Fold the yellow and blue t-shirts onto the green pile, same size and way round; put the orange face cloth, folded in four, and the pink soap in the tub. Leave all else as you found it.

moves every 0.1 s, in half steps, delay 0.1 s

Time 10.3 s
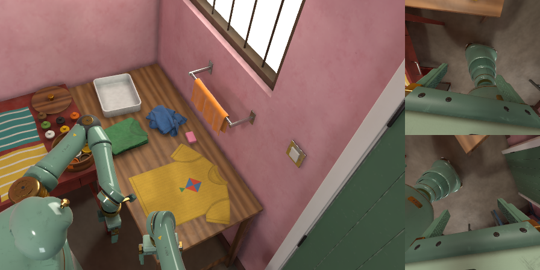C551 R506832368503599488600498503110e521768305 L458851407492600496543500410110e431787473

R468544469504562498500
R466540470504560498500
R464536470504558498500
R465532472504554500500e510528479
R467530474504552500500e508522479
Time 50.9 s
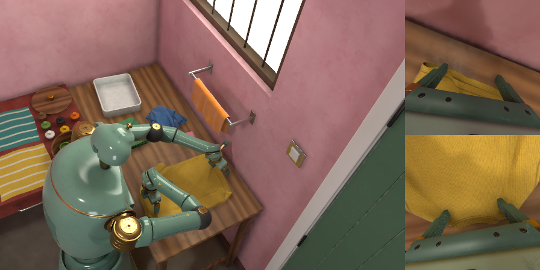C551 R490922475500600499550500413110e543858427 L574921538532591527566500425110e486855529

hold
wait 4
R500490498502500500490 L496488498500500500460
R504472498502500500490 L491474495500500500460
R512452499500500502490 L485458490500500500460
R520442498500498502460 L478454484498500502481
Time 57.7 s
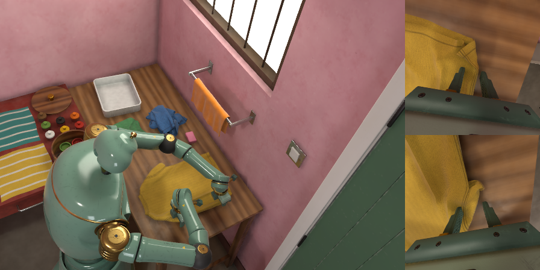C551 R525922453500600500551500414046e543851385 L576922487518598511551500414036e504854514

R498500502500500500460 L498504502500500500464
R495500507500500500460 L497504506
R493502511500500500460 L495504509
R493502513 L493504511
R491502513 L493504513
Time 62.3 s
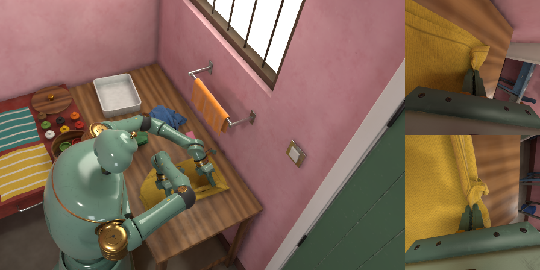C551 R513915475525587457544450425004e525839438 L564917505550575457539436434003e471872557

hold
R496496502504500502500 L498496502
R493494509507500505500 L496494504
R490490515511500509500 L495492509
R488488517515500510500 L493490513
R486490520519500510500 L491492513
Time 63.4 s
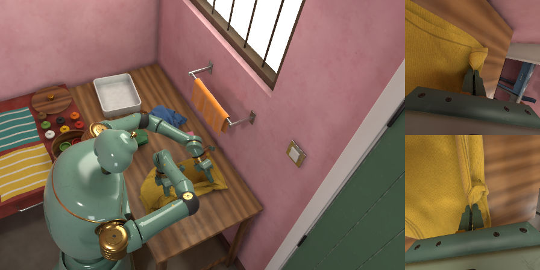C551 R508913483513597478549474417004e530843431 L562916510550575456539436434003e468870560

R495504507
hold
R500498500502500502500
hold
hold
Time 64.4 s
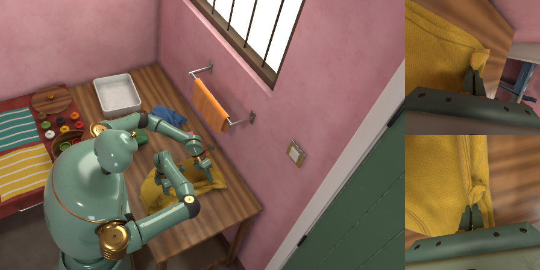C551 R507914484512597480549477416004e530843431 L561916511550575456539436434003e467870561

R511490477485500492500 L496496502
R510498479483500490500 L496498504
R508506483485500492500 L496502504
R505514489487500491500 L496508504
R503520494489500493500 L496512502
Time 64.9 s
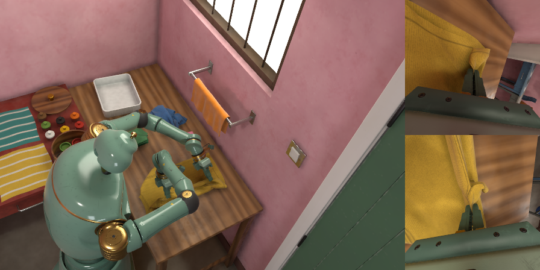C551 R510914479519593468547463420004e527840435 L561916512550575456539436434003e466871561

R502520496491500493500 L496510502
R502514498493500495500 L498506500
R500506498 L500502500
hold
hold
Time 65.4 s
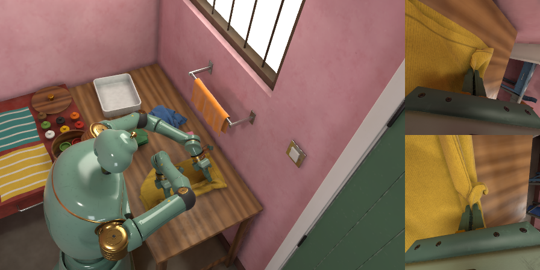C551 R511917478523590462546456423004e525841437 L560918513550575456539436434003e466871561

hold
R500498498
R502494496502500502500
R503486492504500504500
R508478485507500505500
R510472481511500507500
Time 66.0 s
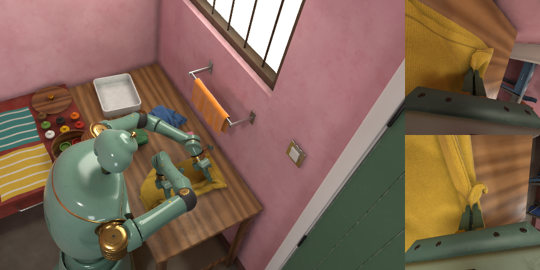C551 R511916477521591465547459422004e528840434 L560918513550575456539436434003e466871561

R510470481511500507500e533494452
R510470481511500507500e529496454
R510472481511502509500e527492453 L498500500
R512472479513502509500
R511474477513500509500
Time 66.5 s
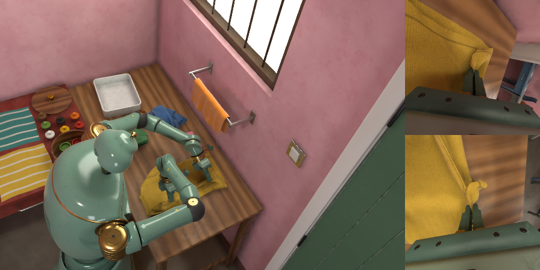C551 R514908472514596475549471418004e536837421 L560918513550575456539436434003e466871561

R511476475513500509500
R513480474513500509500
R513482474513500509500
R512484479513500509500
R506490485509500507500
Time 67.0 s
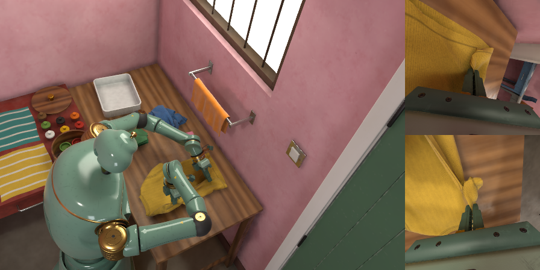C551 R518903466507599487550486415004e542837406 L560918512550575456539436434003e466871561

R498500502500500500500
R488508515491500495500
R483514524487500491500
R483516528487500491500
R483516528487500491500
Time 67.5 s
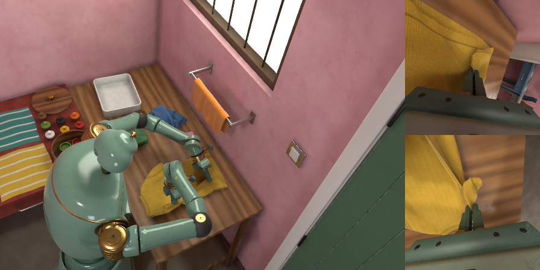C551 R516904468509598483550481416004e539837414 L560918513550575456539436434003e466871561

R483516528487500491500
R483518526487500491500
R485522526489500493500
R485524524489500493500
R486524522489500493500
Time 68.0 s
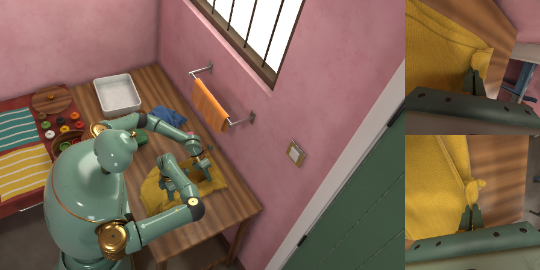C551 R513909475515595472548468418004e532838429 L560918513550575456539436434003e466871561

R486526520493500495500
R488528517496500496500
R491524513
R493518509
R496510502
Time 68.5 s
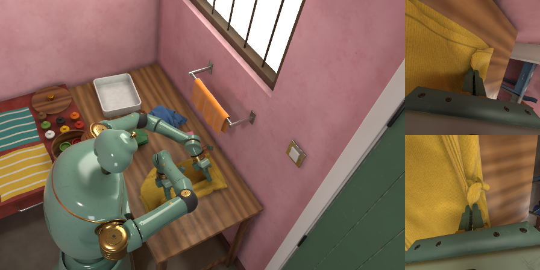C551 R510916480518593467547462420004e526842436 L560918513550575456539436434003e466871561

hold
R498500500
hold
R498498500500500500523 L500498500500500500525
hold
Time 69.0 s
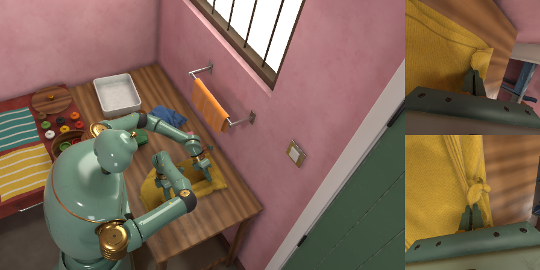C551 R509917480518593467547462420004e526843436 L560918513550575456539436434003e466871561

hold
hold
R500500500
hold
L498502500
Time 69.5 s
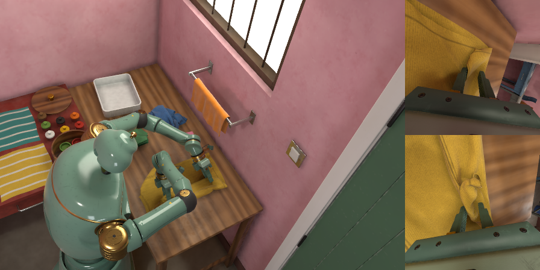C551 R509917480518593467547462420027e526843436 L560918513550575456539436434027e466871561

R498494502 L496500502
R498490502502500500500 L494494505
R496484504 L493488509
R497480506504500502500 L493482511
R498474502504500502500 L489478511
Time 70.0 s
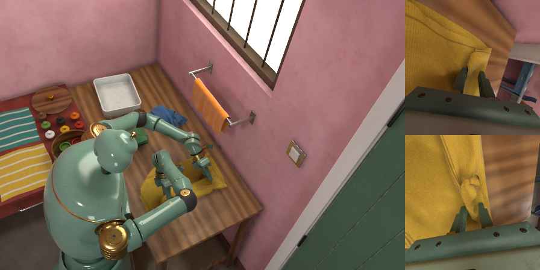C551 R509914481518593469547464420027e527841436 L559916514550575456539436434028e465870563

R506472495506500501500 L487474511500500502500
R515466486510500503500 L483470514509500507500
R524462477519498506500 L482466516520500514500
R533456468523498508500 L478462519526502517500
R540454463523498508500 L474458519528502519500
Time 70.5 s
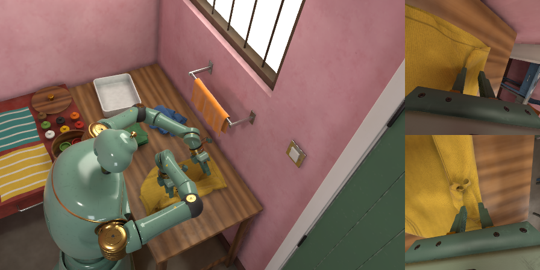C551 R514905477515597482549477416027e535836423 L555908518543583465543447427028e465862566

R546456465523498506500e540494407 L470460515528502519500
R553462468523500506500 L469462508526502519500
R565472471516506502500 L463466496524508519500
R576482475512512497500 L460470488524514519500
R583490483509516493500 L456476481522518518500
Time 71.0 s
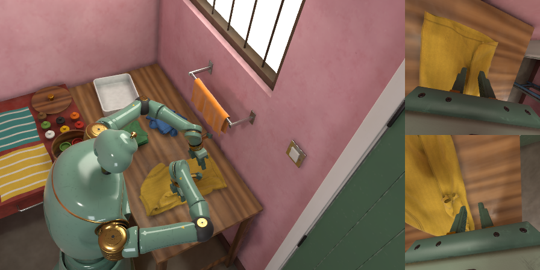C551 R529896469512599499547493412027e543835401 L546898519527595483545472415028e471849566

R589496486509518493500 L453480475520520518500
R591498488509518493500 L453480471520520520500
R592500492509518493500 L452480469522518520500
R589502500509516491500 L452482463520518516500
R584506513509516489500 L453486455516520514500
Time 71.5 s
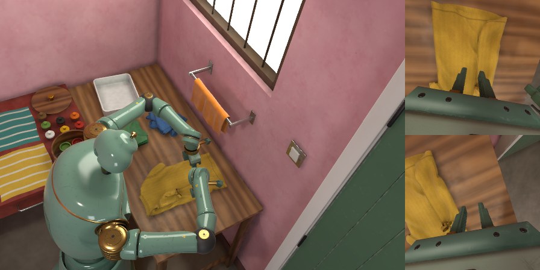C551 R553896467518598505532498405027e544836392 L534893511511599498533495406028e477840562

R580510529507518487500 L453488443510520513500
R575514542505520487500 L454490433503520510500
R570516553504520485500 L454494427499520508500
R565516557502520486500 L456494426497520508500
R554514548503516488500 L465494438499516506500
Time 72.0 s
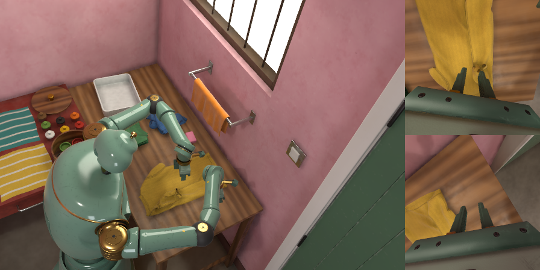C551 R574900477530595504515500401027e542840405 L522891493502600500515500401028e485837555

R538510536503510490500 L475496455498512504500
R520504520501506494500 L485498475
hold
L498500498
hold
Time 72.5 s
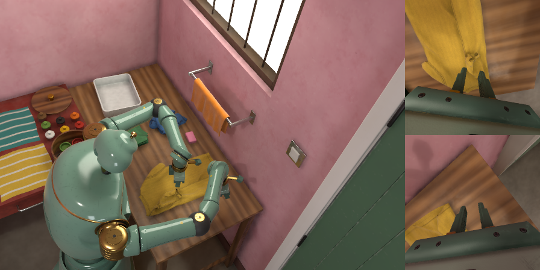C551 R579902482534594503509500400027e540841412 L519891487500600500510500400028e488837552

hold
L500498500 B500500508
B500500522
B500500538
B500500552
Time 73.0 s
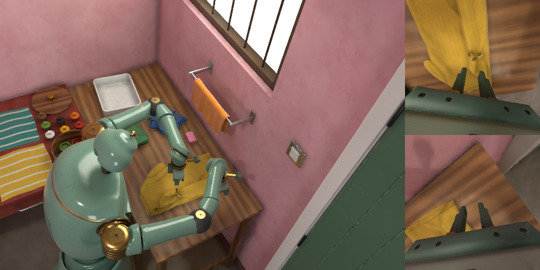C551 R576902491533594505516500401027e541841419 L516891493500600500516500401028e481837555

B500500562
B500500569
R498498500 B500500572
B500500570
B500500564
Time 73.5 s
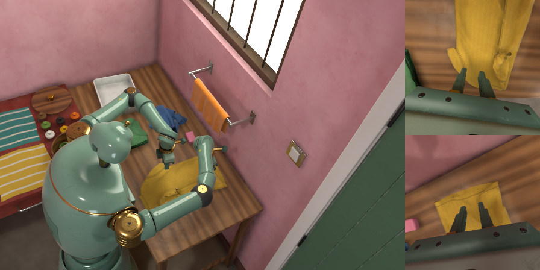C551 R558902528531594513539500408027e541841449 L499891514500600499539499408028e450837566

B500500554
B500500541
R500498498502500500500 B500500525
B500500510
hold
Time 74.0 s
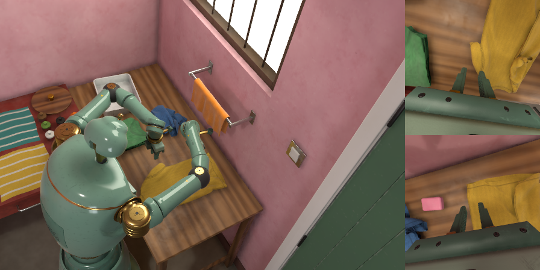C551 R545901544530594517551500414027e539841463 L488891523500600499551499414028e433837569

hold
hold
R500508500500500500507 L502512500500500500517
R500518500 L504526498
R502528502498500502500 L508542497
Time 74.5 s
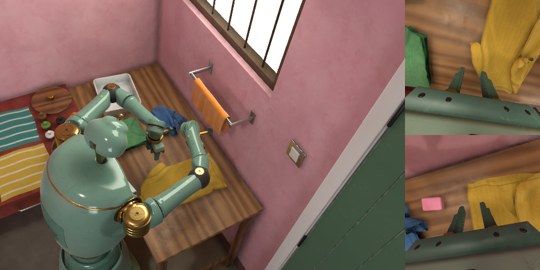C551 R545903544529594517550500414034e539842463 L489894523500600499551500414045e433839568

R502536502 L510552497500502500500
R502540502498502502500 L510558497
R502540502 L512560497
R502538502 L512560497502502498500
R502540500500500502500 L512556497
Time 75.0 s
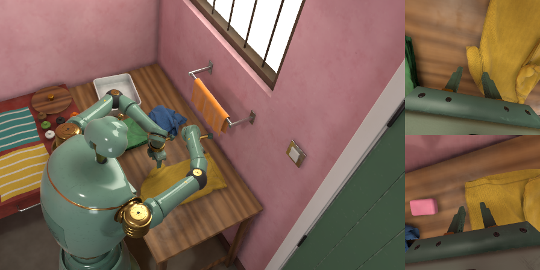C551 R546914545528595516550500413034e536849465 L492909523500600500550500413045e436848566

R502532502 L508546497
R500522500498502502500 L506534497
R498510500 L502518498
R500502498500500500500
hold
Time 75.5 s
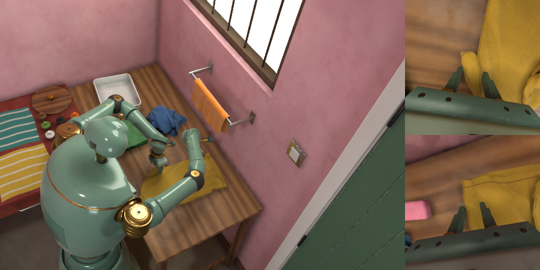C551 R546919545527595515549500413034e535852466 L493917522500600500549500413045e437852565

R500498500
hold
hold
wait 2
L498498500
hold
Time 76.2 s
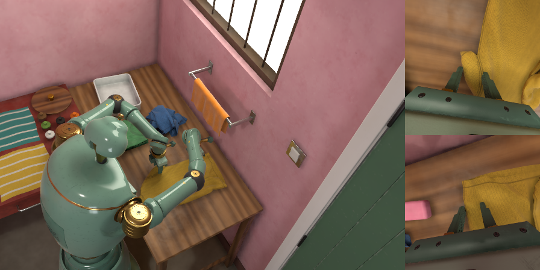C551 R546919545527595515549500413034e535852466 L493917522500600500549500413045e437852565

L498498500
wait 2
L498500500
R498502500 L496506504
R498504502 L495512509
R498504504 L495514509
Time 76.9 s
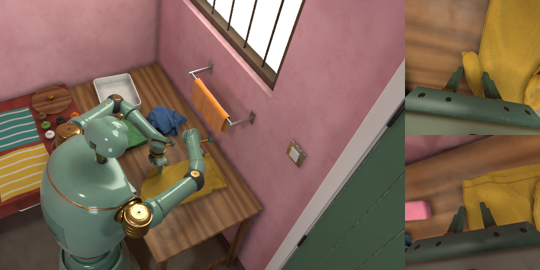C551 R546920545527595515549500413034e534852466 L493918524500600500549500413045e436853566

R500502502 L495512507
R500502502 L496508504
R500504500 L498504500
R500504500 L500504500
R500504500 L500504498500502500500
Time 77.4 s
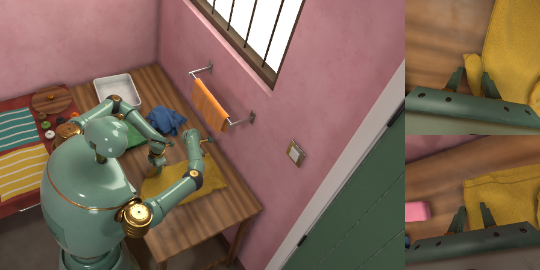C551 R546921546527595515549500413034e533853467 L492920525500600500550500413045e435854566

R500502500 L500504498
R500504500 L500504500
L500504500
L498504500
L500504500
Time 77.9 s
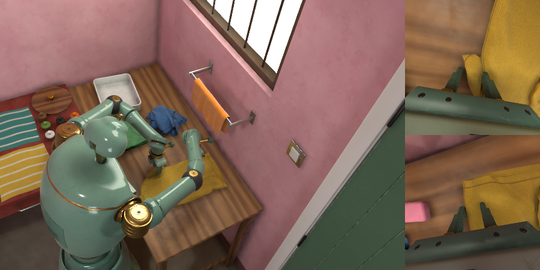C551 R546921546527595515549500413034e533853467 L492921525500600500549500413045e435855566

hold
hold
R502504500500500500466 L500504500500500500460
R504504498 L502504496500500500460
R503502494 L503502492500500502461
R505504491 L505502489
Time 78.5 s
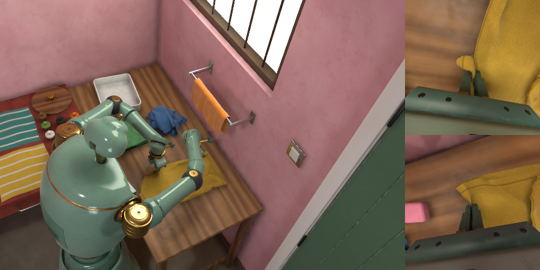C551 R547921545527595515549500413003e533853467 L493921524500600500549500413004e435855565

R507504489 L507504487
R507504489 L506504485
R507504489 L505504487
R505504491 L503504492
L501502494
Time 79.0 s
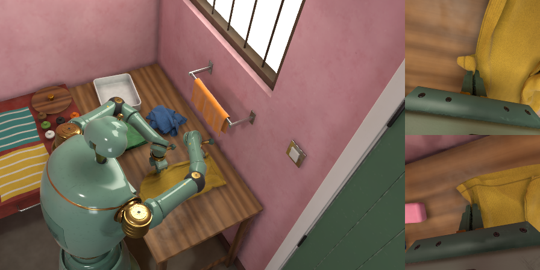C551 R548921543527595515549500413003e536853465 L494921521500600500549500413004e438855564

hold
L500504498
hold
L500504498
R502506498
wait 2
R504504498500500500500 L500502498
R504498496502500502500 L502496496502500502500
R505492491506500503500 L503488494504498504500
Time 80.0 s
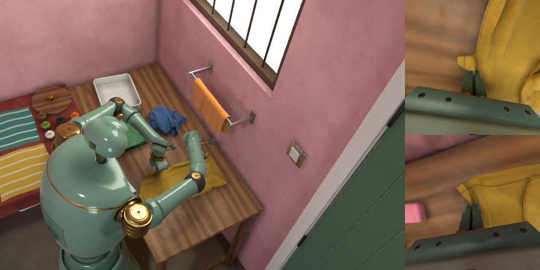C551 R548921543527595515549500413003e537853464 L494921521500600500549500413004e439855563

R507480489511500505500 L505474491508498503500
R507470489515500506500 L505464489511500505500
R507470487515500508500 L504464485513500507500
R506474485517500510500 L506466483513500507500
R508478483520500514500 L510468481511500507500
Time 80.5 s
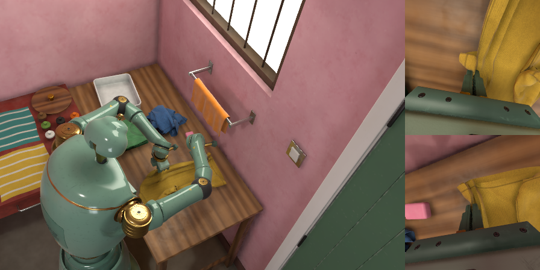C551 R550916540522594526549513414003e545852454 L496914518496600509549510413004e446848560

R510478483524500513500 L512470479511500507500
R510482481524500513500 L513476474511500507500
R510488479524500513500 L513482472511500505500
R512492479524500513500 L513490472511500505500
R513498476521500512500 L515498470513500507500
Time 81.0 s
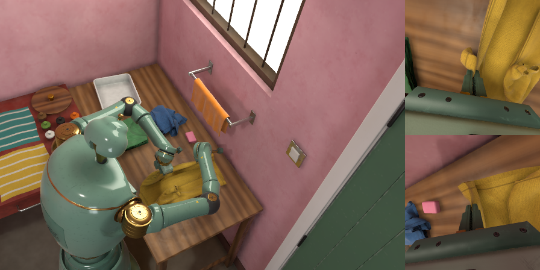C551 R552911535511589545546536418003e553857437 L499908512490598518548520415004e457842552

R513506474521500512500 L517504470513500507500
R513510472519500512500 L517508470513500507500
R513514474519500510500 L515514470513500507500
R513516476519500510500 L513518472511500505500
R511520477517498510500 L513524474508500503500
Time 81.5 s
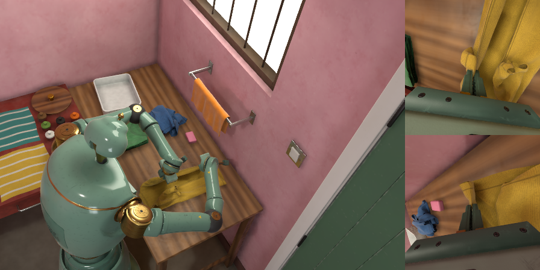C551 R556914529502580560541554427003e555865423 L504910504483594529547533418004e467841538

R512520479515498508500 L513526476506500503500
R508518483511500507500 L510522481
R505514487509500505500 L507516487502500500500
L501508494
R502502498
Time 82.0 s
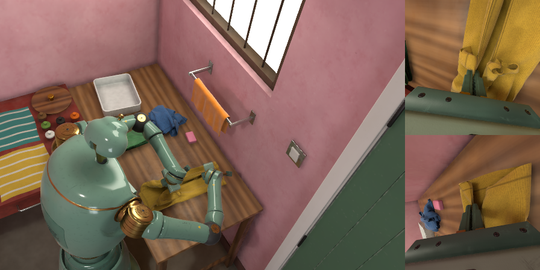C551 R558918524497573568538564433003e554869415 L507916499481593533546537419004e470844532

hold
hold
hold
R498498500
R496496502498500498500 L498496502
R493490509496500496500 L495490507498500498500
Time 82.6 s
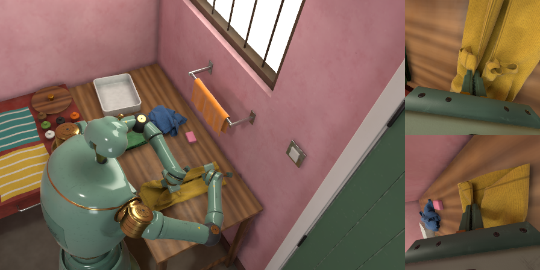C551 R558918525497573568538564433003e554869416 L506916499482593532546537419004e470844532

R490482515489500495500 L492482515494500497500
R488474519485502492500 L488474521492500497500
R487474524483502488500 L485472526489500495500
R485476526481500488500 L483474528489500493500
R481484528477500489500 L483482530487500493500
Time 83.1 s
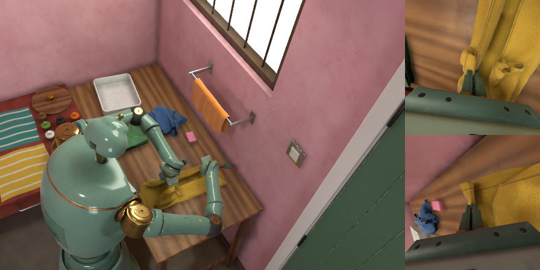C551 R555913530503582558542551425003e555863426 L503910505487596525548528417004e464841543

R481492530472500485500 L481492532483500494500
R481500530472500483500 L480500534483500492500
R481502530472500483500 L478504535483500490500
R481506528474500485500 L479508532483500490500
R481512528479500488500 L481514532483500492500
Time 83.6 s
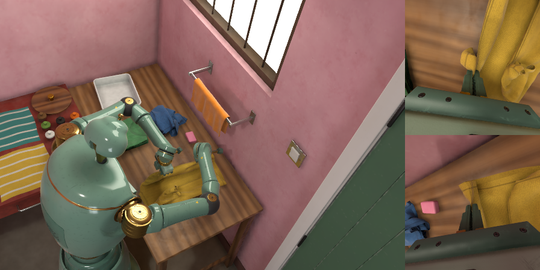C551 R551913538515592536548526416003e549854447 L498910514495599510549511414004e450845557

R485516526485500492500 L485520528485500494500e449534534
R488516521489502493500 L487520524489500493500
R491512511500500500500 L491512511498500498500
R500502498515500508500 L500502498509500505500
R508494485528500515500 L508494485519500510500
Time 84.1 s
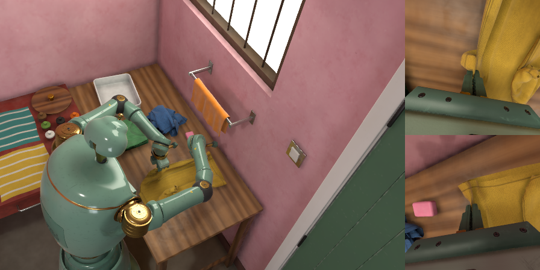C551 R548916543517593533548521415003e545855453 L496914519497600505549506413004e444849562

R512492481532500517500 L512490481523500511500
R510494481532500517500 L511492477523500511500
R510500481530500517500 L511500475521500512500
R512506479528500517500 L515506470524500513500
R511510477528498517500 L517510468524500513500
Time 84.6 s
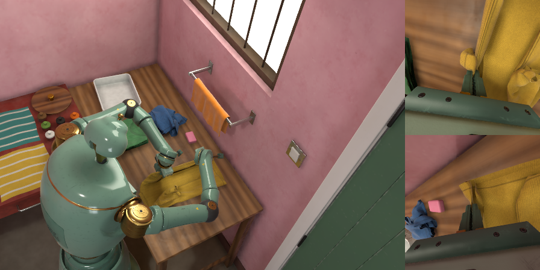C551 R551916537504582557542550424003e552865434 L499913513485596525547529417004e459843549

R512508479526500513500 L515510470521500510500
R508506485519500510500 L509510477517500508500
R503504492513500507500 L504506485511500505500
R502502496
R500500498
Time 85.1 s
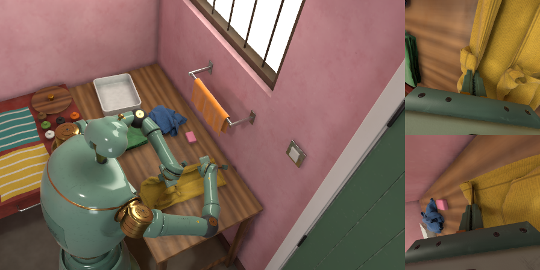C551 R553918534497573568537564433003e552871424 L502915507479591537545542421004e467842537

L500498500
hold
hold
hold
L501500494
R500498498 L505500487
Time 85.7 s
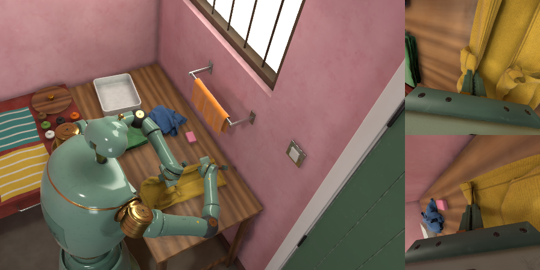C551 R553918534497573568538564433003e552871424 L502915507479591537545542421004e468843537

L506500485
R500496496 L507498487
L505498491
L502500496
R500500500
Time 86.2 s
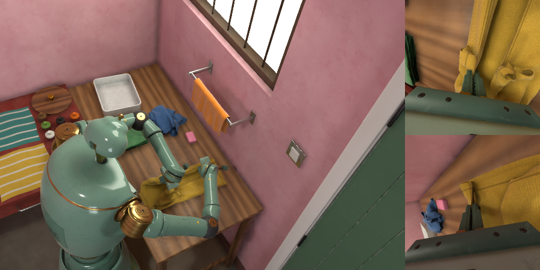C551 R553917533497573568537564433003e552871424 L504915504479591537545542421004e469843534

hold
hold
R500498500500500500519 L498498500500500502521
hold
hold
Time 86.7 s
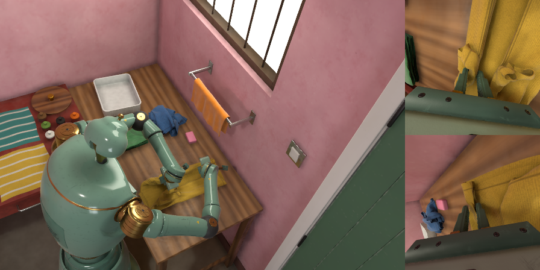C551 R554918534497573568538564433022e552871424 L504915505478591537545542421025e469843534

R498498498
hold
hold
L500498498
R502498496 L502498496
R503496494 L501496494
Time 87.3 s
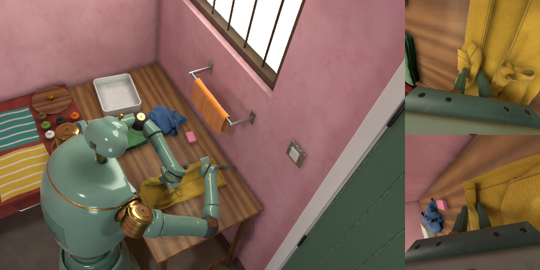C551 R553917533497573568537564433022e552871424 L504915504478590537545543421025e469843534

R505494489 L503494492
R506492485 L505492489
R506486483 L505486491
R506480481498500498500 L504478496500500498500
R506470477489500493500 L502468500491500493500
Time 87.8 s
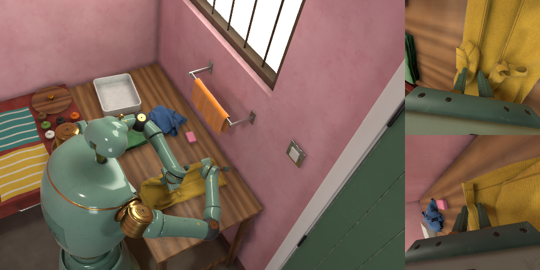C551 R555915530497573568537564433022e554869420 L505913502479591537545542421025e470841532

R505464473479498488500 L502460502481500488500
R503458472472498485500 L501454510474500487500
R499458472470498483500e516434520 L502452518474502487500
R495462476474492483500 L501456526481506488500
R492468483478482482500 L502466532489510489500
